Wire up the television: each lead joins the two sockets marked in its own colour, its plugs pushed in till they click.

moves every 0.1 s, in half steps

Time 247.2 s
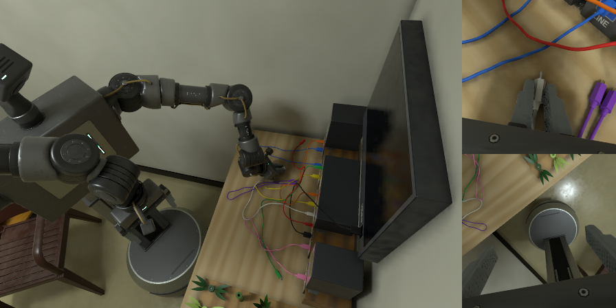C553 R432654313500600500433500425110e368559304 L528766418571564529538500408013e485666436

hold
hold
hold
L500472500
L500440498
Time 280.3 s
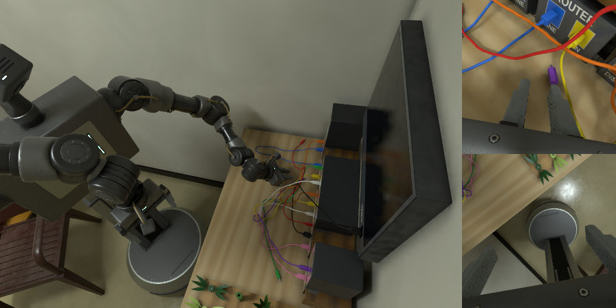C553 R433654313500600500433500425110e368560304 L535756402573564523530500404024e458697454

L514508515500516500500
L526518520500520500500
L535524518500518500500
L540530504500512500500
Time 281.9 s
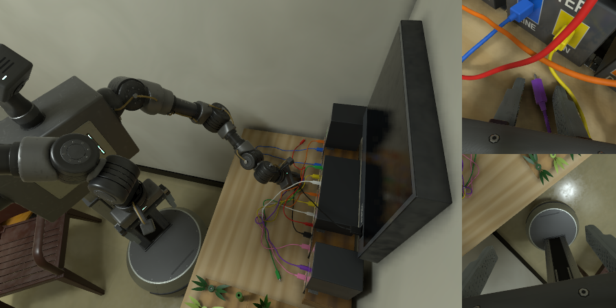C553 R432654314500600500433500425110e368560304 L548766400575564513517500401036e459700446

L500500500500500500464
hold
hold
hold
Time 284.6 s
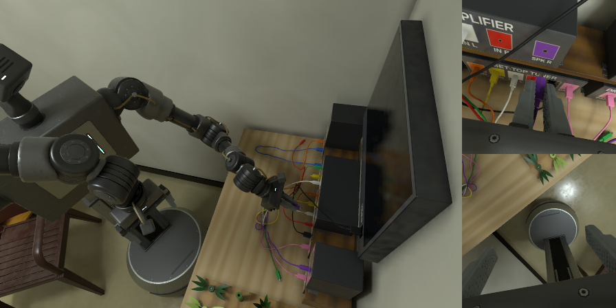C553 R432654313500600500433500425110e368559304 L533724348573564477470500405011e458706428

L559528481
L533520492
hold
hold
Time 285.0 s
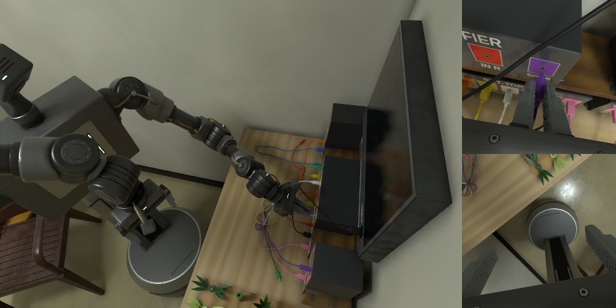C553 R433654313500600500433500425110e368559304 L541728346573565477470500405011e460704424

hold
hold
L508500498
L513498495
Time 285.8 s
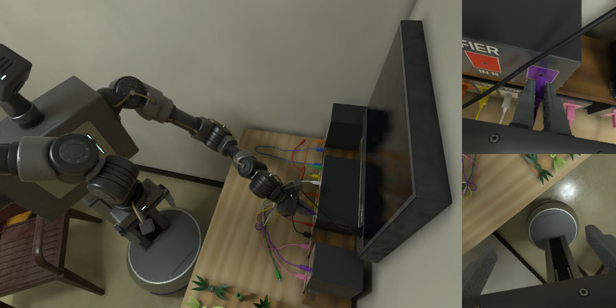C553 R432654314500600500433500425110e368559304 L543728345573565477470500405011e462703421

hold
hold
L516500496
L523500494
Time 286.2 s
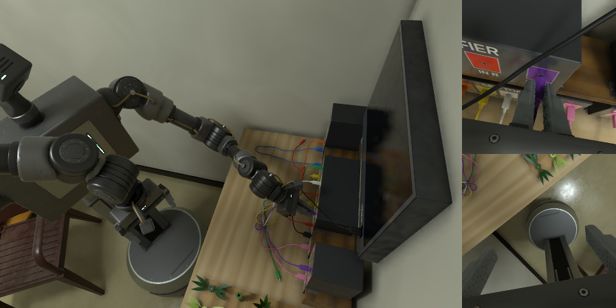C553 R432654314500600500433500425110e368559304 L544728345573565477470500405011e462703421

L527500493
L529500493
hold
L523500494
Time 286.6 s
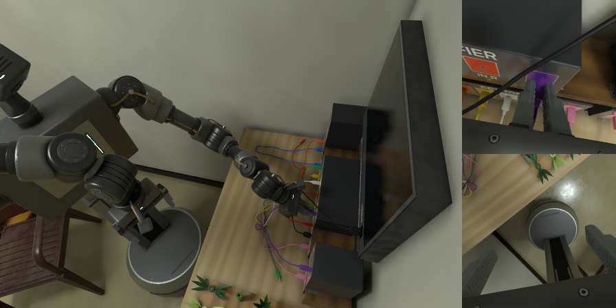C553 R431654314500600500433500425110e368559304 L545728344572566478470501405011e462702420

L514500497
L504500499
L500500500
L496500501
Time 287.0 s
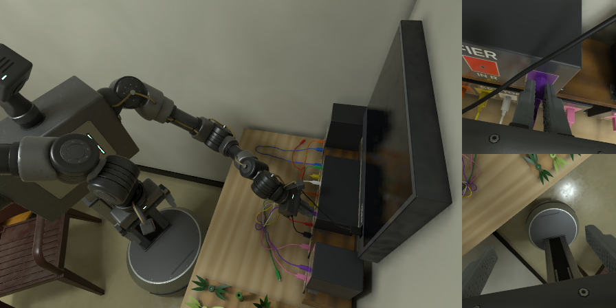C553 R433654313500600500433500425110e368559304 L545728344573565478470500404011e462703421

L496500501
hold
hold
hold
L496500501500500500521
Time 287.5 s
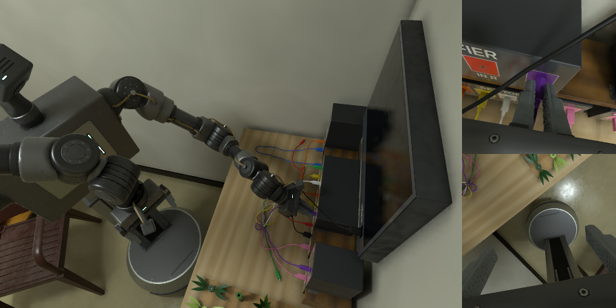C553 R433654313500600500433500425110e368559304 L545728344573564477470500405011e462703421

hold
hold
hold
hold
hold
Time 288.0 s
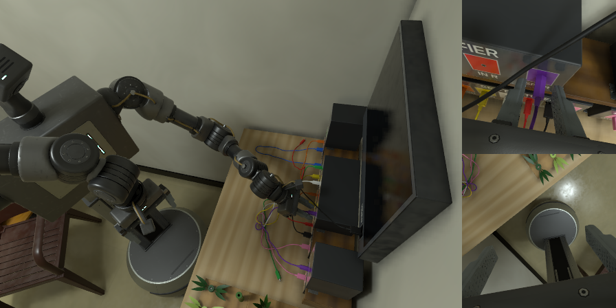C553 R432654314500600500433500425110e368559304 L544728345573564477470500405032e462703422

L490492502
L471476509
L443466510500504500500
L413466507500512500500
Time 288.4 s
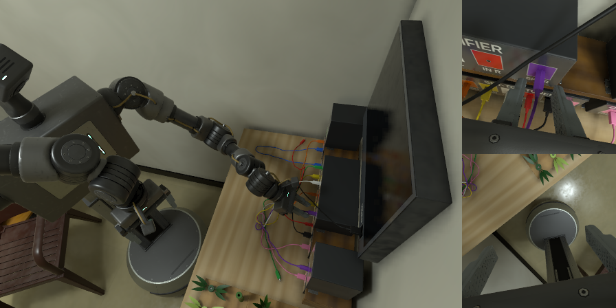C553 R433654313500600500433500425110e368559304 L541725346573564477470500405032e460704424

L395474491500522500500e443544518
L388480472500530500500
L399492443500534500500
L420500411500540500500
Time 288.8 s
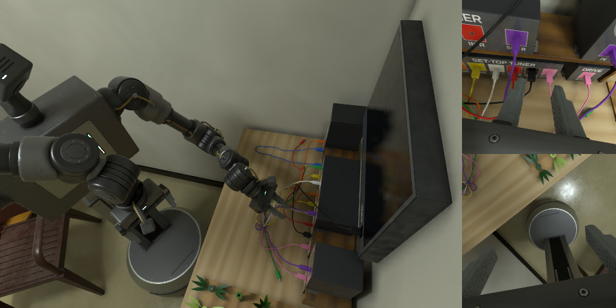C553 R432654314500600500433500425110e368559304 L519720341568564464453500412032e449712425

L439508387500542500500e471520425
L449512379500542502500
L452522382500542500500
L452538390500542500500e499494449
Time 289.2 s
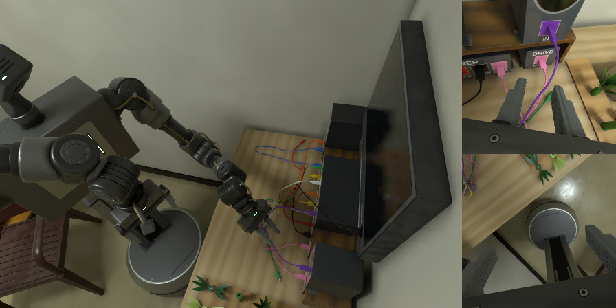C553 R433654313500600500433500425110e368560304 L508723319555564447430500428032e446714411

L458566416500538500500e496498476
L468594448498528500500e492504500
L481610480498520500500e490508519
L494612501e487510522
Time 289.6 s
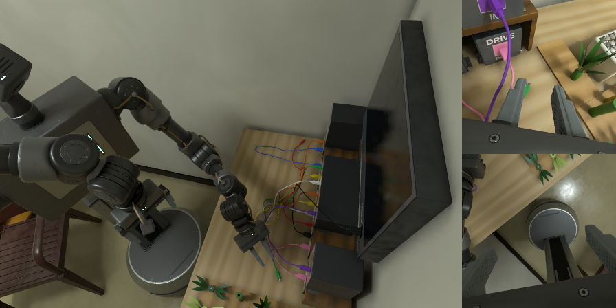C553 R432654313500600500433500425110e368559304 L502739307543564437417500444032e445715409

L503600512500506500500e488508517
L508582515
L507552513500500500500
L504526507
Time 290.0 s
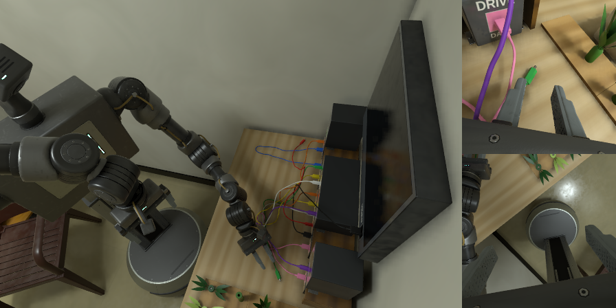C553 R432654313500600500433500425110e368559304 L503755309541564436416500446032e443716412

hold
hold
hold
L501502498500508500492
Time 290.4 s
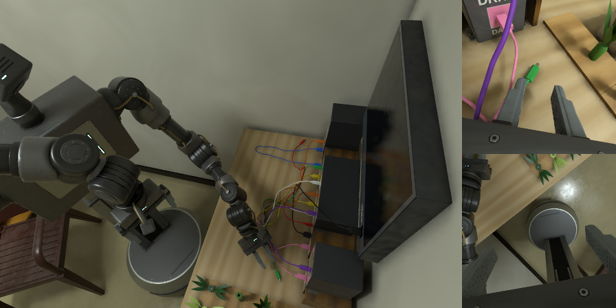C553 R432654313500600500433500425110e368559304 L503756309541564436416500446032e443716412

L505504495500518500500
L510504489500528500500
L509506487500532500500
L511510485500534500500
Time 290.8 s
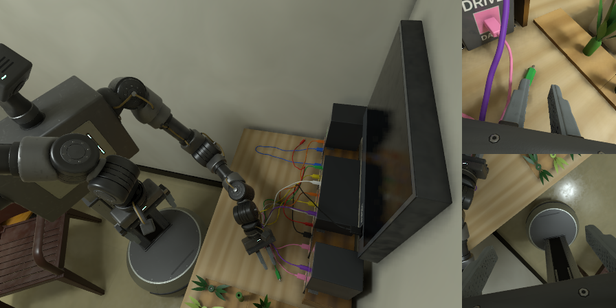C553 R432654314500600500433500425110e368559304 L504757307531564430408500460024e449712411

L512514481500532500500
L517522471500522500500
L524534465e539460449
L525538475e532464457
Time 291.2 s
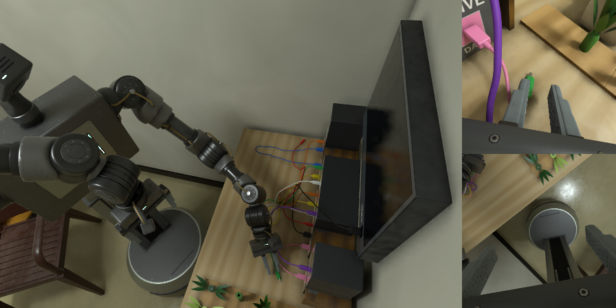C553 R432654314500600500433500425110e368559304 L507761302520564426403500474024e457705403

L525534494e522474472
L514522505
L505508503500500500500
hold
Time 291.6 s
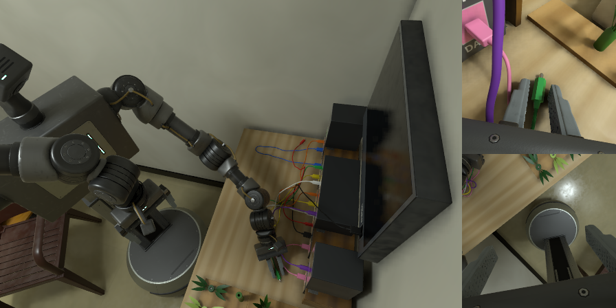C553 R433654313500600500433500425110e368559304 L511766301520564426403500474024e460702399

hold
hold
hold
L500500500500500500476
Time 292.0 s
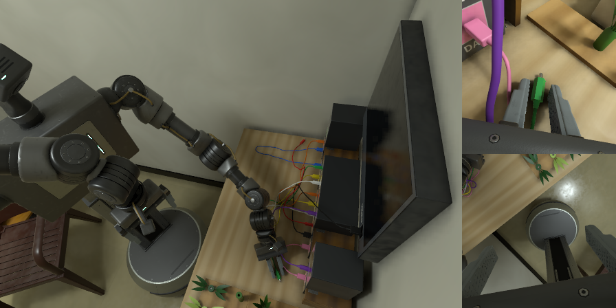C553 R432654313500600500433500425110e368559304 L511766301520564426403500474024e460702399

hold
hold
hold
hold
hold
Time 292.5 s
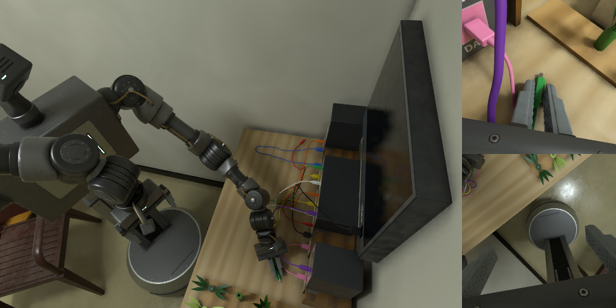C553 R432654313500600500433500425110e368559304 L511766301520564426403500474013e460702399

hold
hold
L483480506
L464458513500498500500
L444442531500488500500
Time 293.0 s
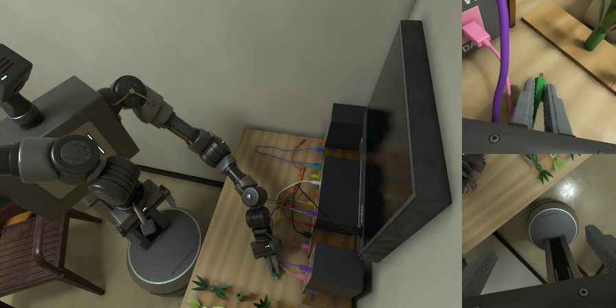C553 R433654313500600500433500425110e368559304 L508763302520565426403500474013e459704404

L431434544500480500500
L422432559498474500500e446546596
L425434570498472500500e445538592
L439450587500476500500e452526597
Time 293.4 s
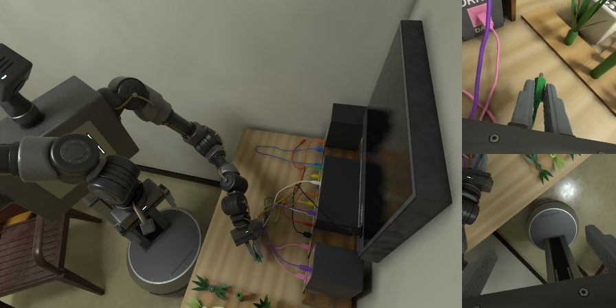C553 R432654314500600500433500425110e368559304 L492748315533564431410500457013e450712422

L453464602500482500500e464510604
L469476615500486500500e470496613
L477482621500488500500e474484618
L486482625500486500500e476474617
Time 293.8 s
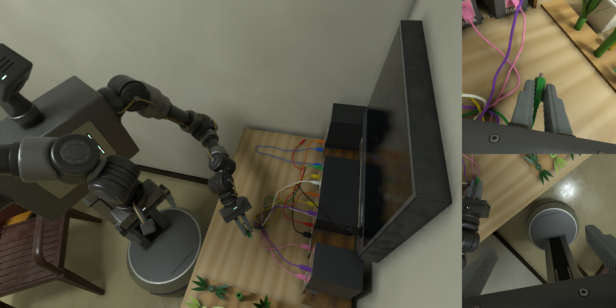C553 R433654313500600500433500425110e368559304 L486744334539564434414500450013e443712444

L496482625500484500500e475468614
L510482623500478500500e475462607
L522484614500476500500e478458594
L519490576500484500500e486470559
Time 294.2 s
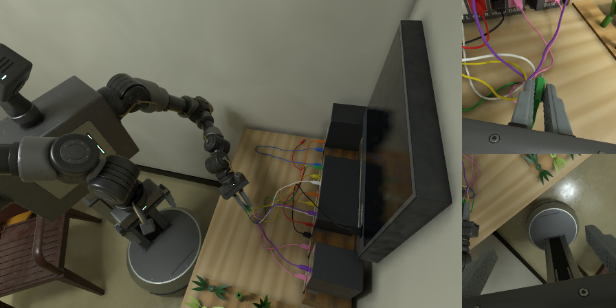C553 R432654314500600500433500425110e368559304 L487740358547564439421500439013e439705465

L510496532e492488525
Le497500503
hold
hold
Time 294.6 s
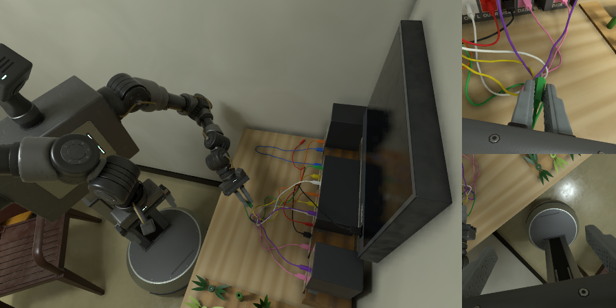C553 R433654313500600500433500425110e368559304 L489740362549564441423500436013e438703468

L498500500
hold
L498500500500498500500
L498500500
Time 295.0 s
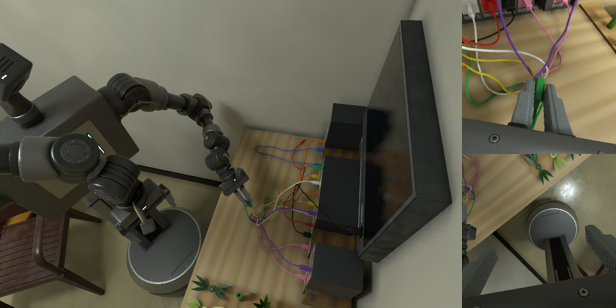C553 R432654314500600500433500425110e368559304 L488740362549564441423500436013e438703468

hold
hold
hold
hold
Le477520489
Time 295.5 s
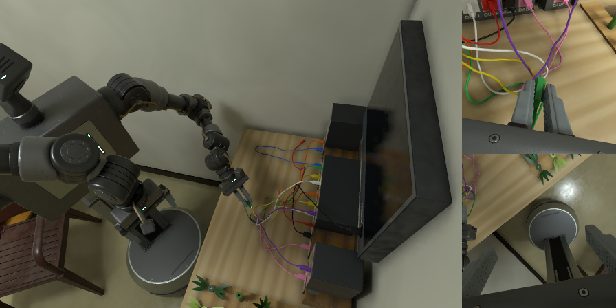C553 R432654314500600500433500425110e368559304 L488740362549564441423500436013e437704468

Le450544473
Le430558460
Le430556450
Le430554441
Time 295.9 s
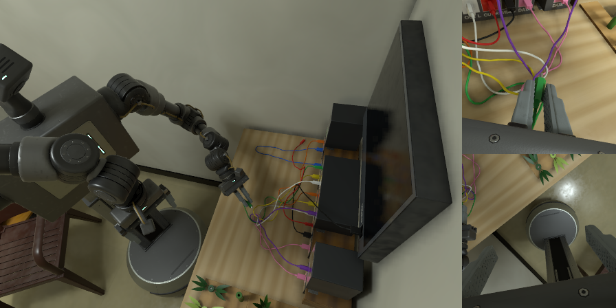C553 R432654313500600500433500425110e368559304 L488740362549564441423500436013e426713461

Le432550433
Le436546425
Le443540420
Le448536414
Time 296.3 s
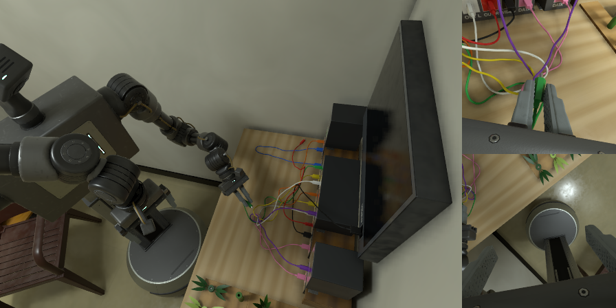C553 R432654313500600500433500425110e368559304 L488740362549564441423500436013e414722447

Le461526425
hold
hold
hold
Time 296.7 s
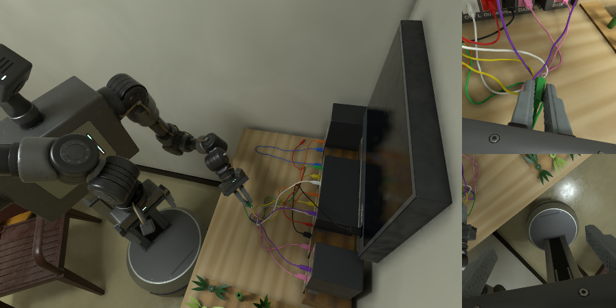C553 R432654313500600500433500425110e368559304 L488740362549564441423500436013e409725438

L504498507500498500500
L517492545500488500500e497496519
L534486588500476500500e494490543
L545482614500470500500e494486557
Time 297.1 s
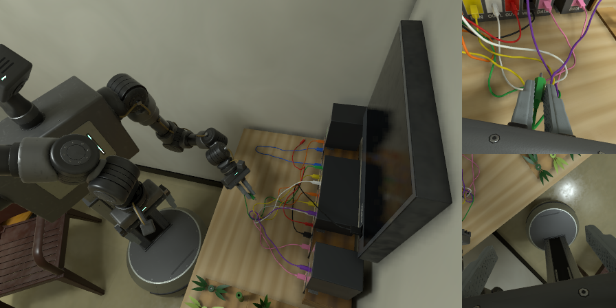C553 R432654313500600500433500425110e368559304 L492738373555564446430500428013e408724442

L547482622500468500500e498482558
L551482621502468500500
L556480616502470500500
L564478608500474500500
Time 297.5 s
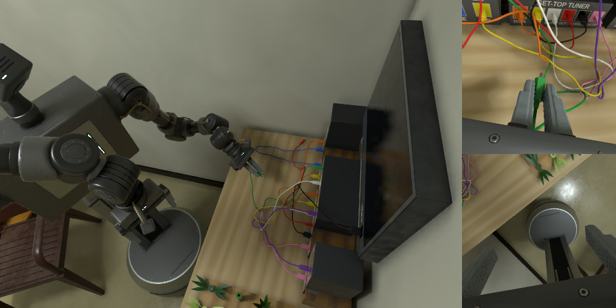C553 R432654314500600500433500425110e368559304 L501735393563565457444500417013e409720453

L571476604500478500500e539474548
L579478600500480500500
L584476596500484500500
L585476592502484500500
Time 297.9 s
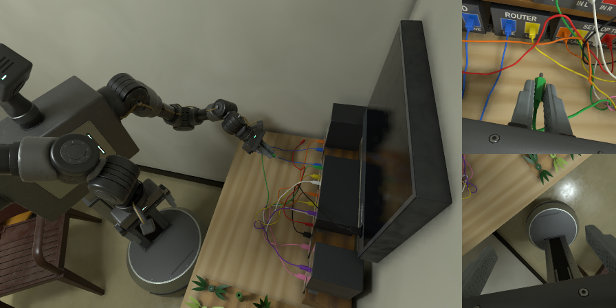C553 R432654314500600500433500425110e368559304 L516731413568565466456499410013e418714463

L585476592502486500500e554468528
L584476590502486500500
L579476585500486498500
L551484557
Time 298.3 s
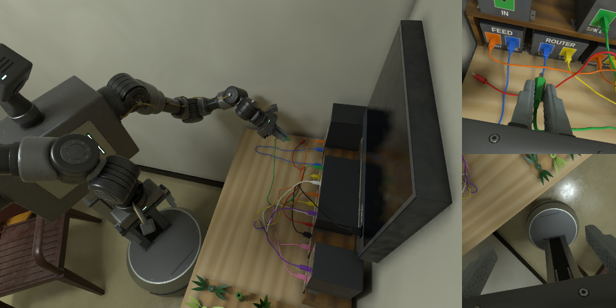C553 R433654313500600500433500425110e368559304 L534726432572564473465500406013e429708468

L521492526500494500500
hold
hold
hold
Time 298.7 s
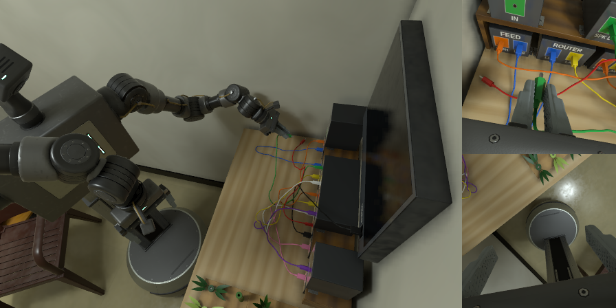C553 R432654313500600500433500425110e368559304 L535725434572564474467500406013e430706469

L500500500
L507500504
L539496525500498500500e526490498
L575490543500494500500
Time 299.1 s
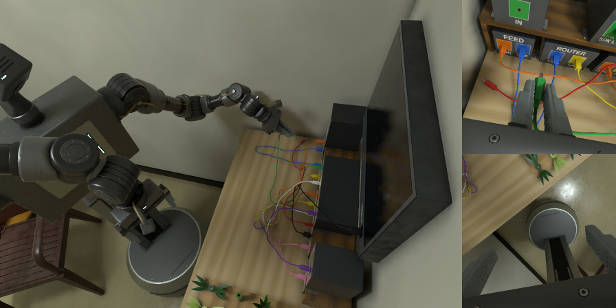C553 R432654314500600500433500425110e368559304 L540725437572564475467500405013e432706469

L603490540500494500500
L609496524
L607506506e580464472
L596516495
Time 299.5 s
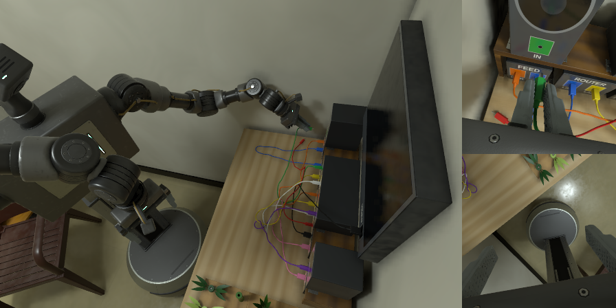C553 R433654314500600500433500425110e368559304 L561725441573565476469499405013e448698467

L575522487502498500500
L555522488
L531516492
hold
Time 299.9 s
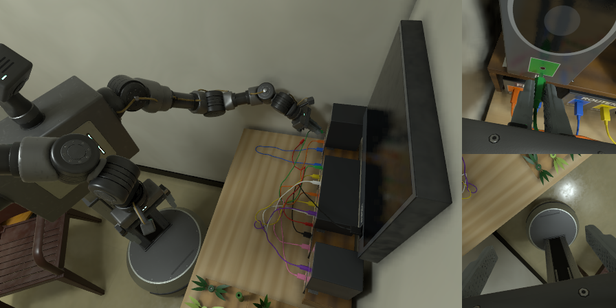C553 R433654313500600500433500425110e368559304 L570729439573565477470500405013e457694461

hold
hold
hold
hold
L500500498
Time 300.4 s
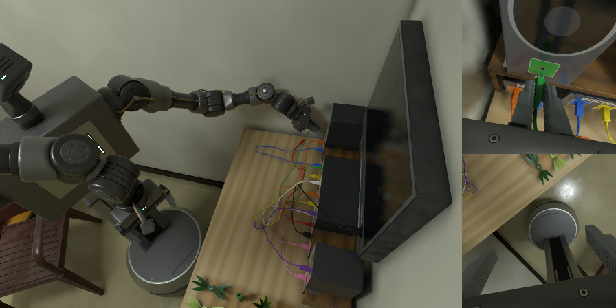C553 R432654313500600500433500425110e368559304 L570729439573565477470500405013e457694461

L501500496
hold
hold
hold
L506500499
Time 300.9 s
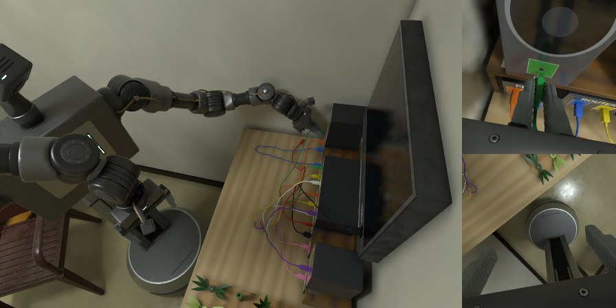C553 R432654313500600500433500425110e368559304 L571729438573565477470500405013e457694460

L514500497
L517498494
L517498494
L515498494500500498500
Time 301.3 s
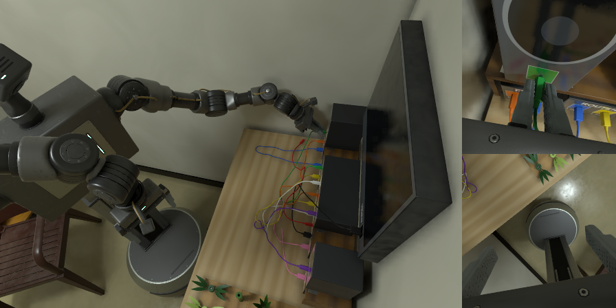C553 R432654314500600500433500425110e368559304 L573729438573565478470500405013e460692459

hold
hold
L516500496
L523500492
L527500491
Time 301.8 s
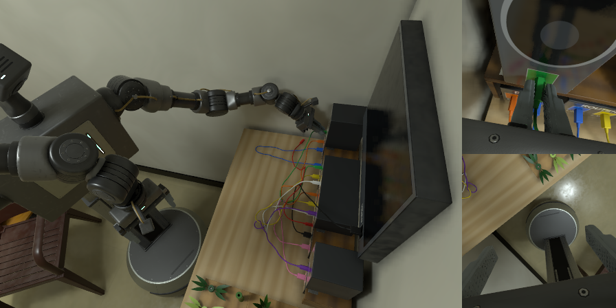C553 R432654314500600500433500425110e368559304 L574729437573565477470500405013e461691458

L525500492
hold
L523500494
L515500494
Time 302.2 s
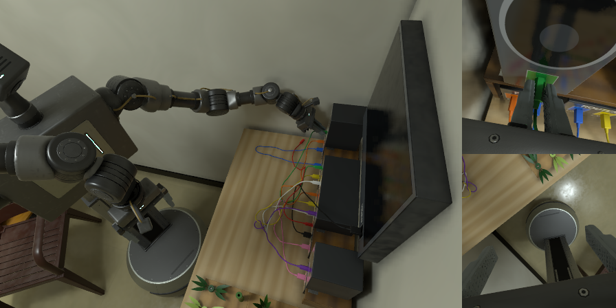C553 R431654314501600500434500425110e368559304 L574729437572566478470500405013e462690458

L505500497
L501500498
L498500499e489512499
L498500499
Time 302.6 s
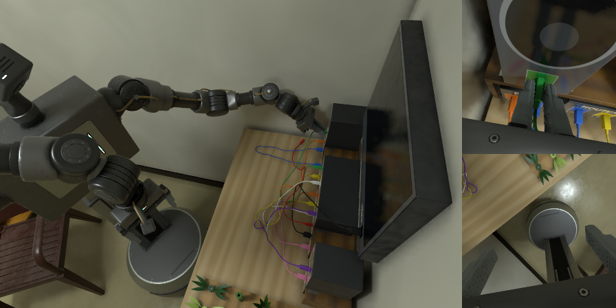C553 R433654314500600500433500425110e368559304 L574729437573565478470500405013e461692459

hold
L498500499
R500500500
hold
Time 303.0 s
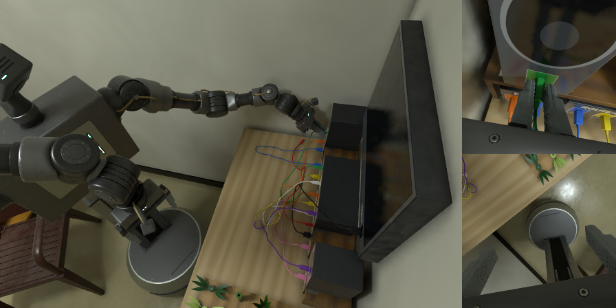C553 R433654313500600500433500425110e368559304 L574729437573564477470500405013e460692458

L498500499500500500519
hold
hold
R498500499
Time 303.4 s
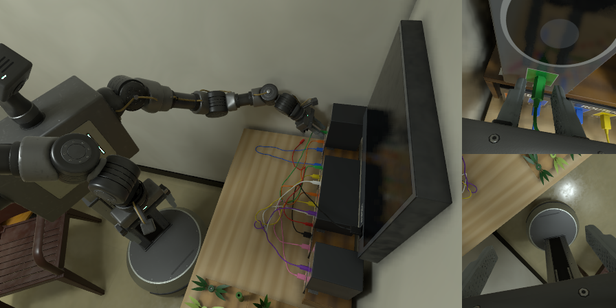C553 R433654314500600500433500425110e368559304 L574729437573564477470500405032e460692458

L492492502
L477478506
L451474512500496500500
L424482519500486500500e433542527
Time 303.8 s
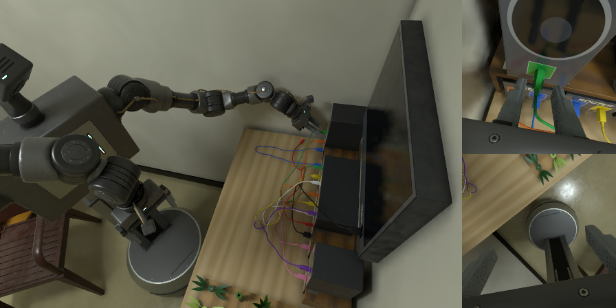C553 R433654313500600500433500425110e368559304 L570726439573564478471500404032e456694461

L408500521500476500500e414558519
L404514522500468500500e405564509
L419528520500462500500e411558500
L438542517500460500500e425550490
